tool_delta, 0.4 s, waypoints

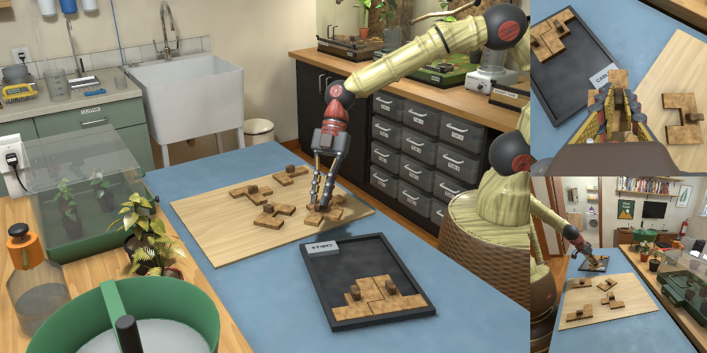R 104 624 1112, -26 83 -50, -90 -2 44, 15. Base. Camera 1524, -3 44 90, 100 6 0

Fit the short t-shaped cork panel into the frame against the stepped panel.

R614432578525502463492 B500500500
